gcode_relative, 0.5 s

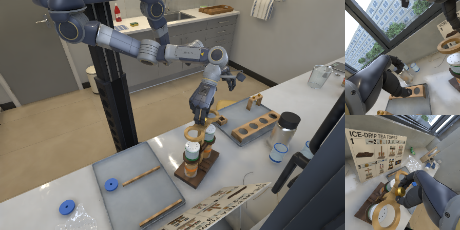R 592 -45 308, 0 0 -100, 14 -99 0, 25, tips 16 25 125, 24 65 126, 6 65 125, -10 43 56, -22 42 51. L 543 201 311, 42 -1 -91, -91 2 -42, 72, tips 15 -3 125, 24 -90 125, 6 -90 125, -10 -40 66, -22 -39 59. Base. Camera 872 -546 800, -51 58 -64, 76 65 -1

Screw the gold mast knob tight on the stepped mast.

T1 G91 G1 X0.2 Y-0.1 Z0.0 A0.1 B0.0 C50.8 S40.0
T1 M100 (thumb) -0.2 -6.4 0.2
T1 M100 (index) 0.0 9.6 0.2
T1 M100 (middle) 0.0 8.2 0.1
T1 M100 (ring) 0.3 -0.5 3.6
T1 M100 (little) 0.3 -1.1 2.1
T2 G91 G1 X-0.4 Y0.0 Z0.3 A0.0 B0.0 C0.0 S73.1
